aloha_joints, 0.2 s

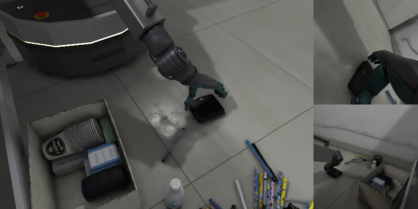R joints -10 59 150 48 -48 -114, 628 201 24, 27 0 -96, 3 100 0, 93, tips 15 -19 117, 21 113 113, 4 115 117, -13 115 114, -28 110 92. Torso joints 41. Camera 992 -187 622, -56 31 -77, 51 86 -2
[-0.166, 1.037, 0.150, 0.842, -0.833, -1.986, 1.00, 0.015, -0.019, 0.117, 0.021, 0.113, 0.113, 0.004, 0.115, 0.117, -0.013, 0.115, 0.114, -0.028, 0.110, 0.092, 0.041]

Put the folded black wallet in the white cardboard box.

[-0.166, 1.053, 0.165, 0.795, -0.850, -1.827, 1.00, 0.015, -0.019, 0.117, 0.021, 0.113, 0.113, 0.004, 0.115, 0.117, -0.013, 0.115, 0.114, -0.028, 0.110, 0.092, 0.041]
